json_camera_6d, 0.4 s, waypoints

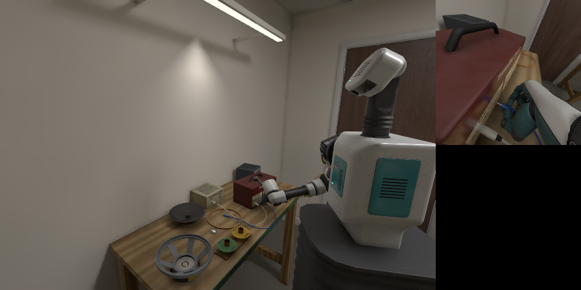R 285 366 1231, -29 84 46, 68 -15 72, 0, tips 18 35 107, 19 55 108, 6 45 63, -10 43 56, -22 42 51. Base. Camera 646, 0 -98 -22
{"arm": {"position": [0.285, 0.366, 1.231], "rotation": [-0.675, -0.517, 0.527, 0.679, -0.154, 0.718], "gripper": 0.000, "thumb": [0.018, 0.035, 0.107], "index": [0.019, 0.055, 0.108], "middle": [0.006, 0.045, 0.063], "ring": [-0.010, 0.043, 0.056], "little": [-0.022, 0.042, 0.051]}, "base": [0.000, 0.000, 0.000]}

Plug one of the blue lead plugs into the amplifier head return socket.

{"arm": {"position": [0.280, 0.365, 1.235], "rotation": [-0.675, -0.518, 0.526, 0.678, -0.154, 0.718], "gripper": 0.000, "thumb": [0.020, 0.046, 0.102], "index": [0.022, 0.042, 0.098], "middle": [0.006, 0.045, 0.063], "ring": [-0.011, 0.042, 0.056], "little": [-0.021, 0.042, 0.051]}, "base": [0.000, 0.000, 0.000]}
